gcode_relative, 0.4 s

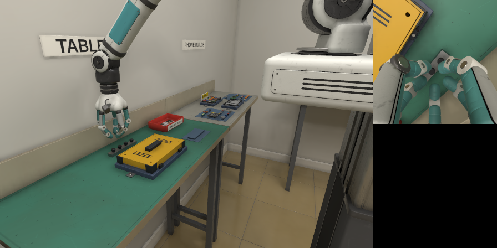R 673 104 92, -1 0 -100, 96 -29 -1, 27, tips 0 -23 146, 20 -7 146, 12 17 146, -12 16 146, -19 -7 146. Base. Camera 105 640 401, 43 -83 -35, -89 -46 1

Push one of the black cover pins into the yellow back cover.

G91 G1 X10.7 Y3.5 Z-14.0 A-0.2 B-0.3 C-0.7 S24.1
M100 (thumb) 0.0 -0.4 1.7
M100 (index) 5.0 -1.1 2.7
M100 (middle) 3.4 3.8 3.1
M100 (ring) -3.3 4.6 3.1
M100 (little) -6.1 -2.6 3.1
